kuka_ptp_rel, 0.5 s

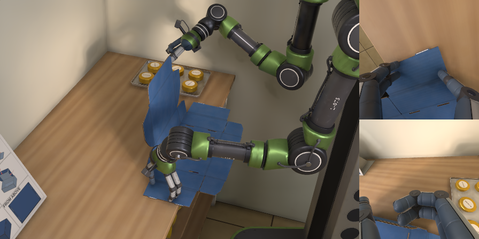R joints 34 -7 122 62 -90 59, 524 -337 236, 78 -2 -62, -10 -99 -9, 64, tips 0 -102 128, 12 -22 97, -12 -22 98. L joints -7 3 91 27 -64 135, 521 118 19, -1 0 -100, 69 -73 -1, 77, tips 0 48 146, 12 -46 147, -12 -45 147. Torso joints 690. Base. Camera 524 1234 1094, -3 -81 -59, -100 2 4

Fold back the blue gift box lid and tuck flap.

R: PTP_REL {A1 -1.35, A2 -7.71, A3 8.71, A4 -7.45, A5 -12.60, A6 6.20}
R: GRIP(68.7)
R: SET_thumb({thumb_x 0.0, thumb_y 1.8, thumb_z 1.2})
L: PTP_REL {A1 -0.04, A2 0.04, A3 -0.06, A4 -0.02, A5 0.03, A6 0.03}
L: GRIP(91.8)
L: SET_index({index_x 0.0, index_y -1.0, index_z -0.6})
L: SET_middle({middle_x 0.0, middle_y -1.4, middle_z -0.8})
